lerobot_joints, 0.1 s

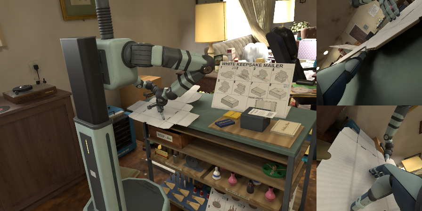R joints 78 38 32 131 -33 49 -126, 312 -67 733, 20 2 -98, 56 82 13, 81, tips 12 -12 103, 18 88 105, 3 91 104, -11 90 102. L joints 67 18 36 37 -43 -45 -82, 538 82 698, 3 -40 -92, -9 91 -40, 24, tips 47 -87 62, 23 -119 84, 3 -129 86, -15 -122 82. Torso joints 701. Base. Camera -658 -971 1283, 68 65 -35, 66 -74 -9
{"right_j1.pos": 77.6, "right_j2.pos": 37.5, "right_j3.pos": 32.4, "right_j4.pos": 131.5, "right_j5.pos": -32.7, "right_j6.pos": 48.8, "right_j7.pos": -126.4, "right_grip.pos": 100, "right_thumb_x.pos": 11.9, "right_thumb_y.pos": -11.6, "right_thumb_z.pos": 102.8, "right_index_x.pos": 17.7, "right_index_y.pos": 88.3, "right_index_z.pos": 104.5, "right_middle_x.pos": 3.1, "right_middle_y.pos": 90.6, "right_middle_z.pos": 104.5, "right_ring_x.pos": -10.5, "right_ring_y.pos": 89.9, "right_ring_z.pos": 102.2, "left_j1.pos": 67.2, "left_j2.pos": 17.9, "left_j3.pos": 36.2, "left_j4.pos": 36.9, "left_j5.pos": -43.3, "left_j6.pos": -45.2, "left_j7.pos": -82.2, "left_grip.pos": 30, "left_thumb_x.pos": 46.8, "left_thumb_y.pos": -86.9, "left_thumb_z.pos": 62.4, "left_index_x.pos": 22.6, "left_index_y.pos": -118.6, "left_index_z.pos": 83.9, "left_middle_x.pos": 3.3, "left_middle_y.pos": -128.7, "left_middle_z.pos": 85.8, "left_ring_x.pos": -15.1, "left_ring_y.pos": -121.9, "left_ring_z.pos": 81.9, "t1.pos": 701.3, "forward.pos": 0.0, "left.pos": 0.0, "turn_left.pos": 0.0}

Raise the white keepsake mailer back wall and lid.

{"right_j1.pos": 85.0, "right_j2.pos": 35.4, "right_j3.pos": 33.7, "right_j4.pos": 128.1, "right_j5.pos": -11.6, "right_j6.pos": 42.1, "right_j7.pos": -100.9, "right_grip.pos": 92, "right_thumb_x.pos": 19.8, "right_thumb_y.pos": -5.3, "right_thumb_z.pos": 104.9, "right_index_x.pos": 17.8, "right_index_y.pos": 89.0, "right_index_z.pos": 104.3, "right_middle_x.pos": 3.3, "right_middle_y.pos": 87.2, "right_middle_z.pos": 106.2, "right_ring_x.pos": -10.6, "right_ring_y.pos": 89.9, "right_ring_z.pos": 102.2, "left_j1.pos": 70.0, "left_j2.pos": 17.1, "left_j3.pos": 34.6, "left_j4.pos": 38.7, "left_j5.pos": -44.3, "left_j6.pos": -48.4, "left_j7.pos": -82.2, "left_grip.pos": 30, "left_thumb_x.pos": 46.9, "left_thumb_y.pos": -86.9, "left_thumb_z.pos": 62.3, "left_index_x.pos": 23.0, "left_index_y.pos": -120.8, "left_index_z.pos": 80.6, "left_middle_x.pos": 3.4, "left_middle_y.pos": -128.7, "left_middle_z.pos": 85.8, "left_ring_x.pos": -14.4, "left_ring_y.pos": -121.1, "left_ring_z.pos": 82.4, "t1.pos": 700.7, "forward.pos": -0.1, "left.pos": 0.0, "turn_left.pos": 0.0}
